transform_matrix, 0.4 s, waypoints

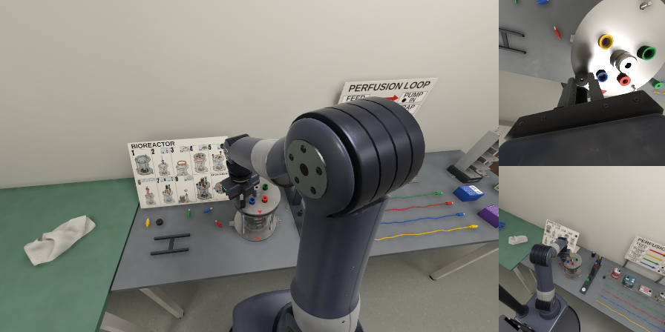R 419 124 221, 0 0 -100, 51 -86 0, 24. Base. Head -7 44. Camera 23 145 763, 72 -8 -69, -11 -99 0
matrix: 0.859 0.511 -0.004 0.419 0.511 -0.859 -0.001 0.124 -0.004 -0.001 -1.000 0.221; gripper: 0.024
base: 0.000 0.000 0.000
head: -0.115 0.760

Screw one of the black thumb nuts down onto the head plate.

matrix: 0.858 0.513 -0.004 0.419 0.513 -0.858 -0.002 0.124 -0.004 -0.001 -1.000 0.222; gripper: 0.039
